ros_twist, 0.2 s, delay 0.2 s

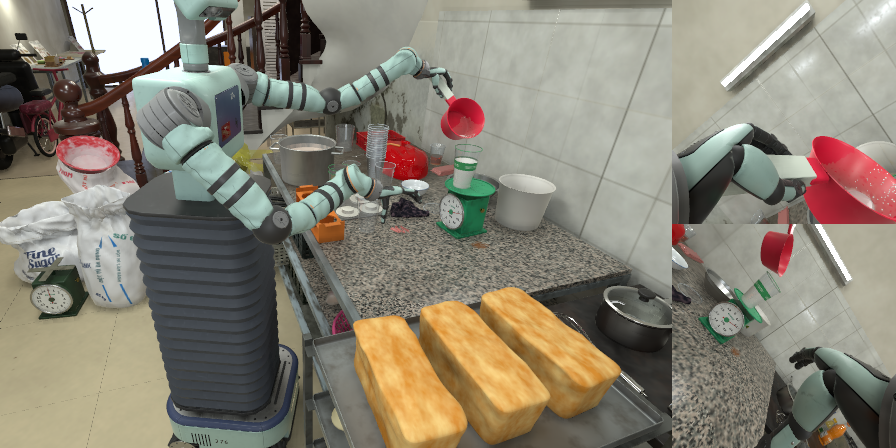R 563 34 226, 45 6 -89, 82 37 44, 81, tips 13 -23 96, 18 101 97, 3 101 98. L 725 467 511, 50 11 -86, -69 -54 -47, 27, tips 13 -18 105, 18 -57 105, 3 -58 105. Base. Camera 431 -1016 731, -5 88 -47, 100 7 3

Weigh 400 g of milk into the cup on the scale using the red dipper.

right_twist: {linear: {x: 0.000, y: 0.000, z: 0.000}, angular: {x: 0.00, y: 0.00, z: 0.00}}
right_gripper: {position: 0.081}
right_thumb: {thumb_x: 0.000, thumb_y: 0.000, thumb_z: 0.000}
right_index: {index_x: 0.000, index_y: 0.000, index_z: 0.000}
right_middle: {middle_x: 0.000, middle_y: 0.000, middle_z: 0.000}
left_twist: {linear: {x: -0.015, y: -0.013, z: 0.002}, angular: {x: 0.00, y: 0.01, z: -0.07}}
left_gripper: {position: 0.012}
left_thumb: {thumb_x: 0.000, thumb_y: 0.000, thumb_z: 0.000}
left_index: {index_x: 0.000, index_y: 0.000, index_z: 0.000}
left_middle: {middle_x: 0.000, middle_y: 0.000, middle_z: 0.000}
cmd_vel: {linear: {x: 0.000, y: 0.000}, angular: {z: 0.00}}
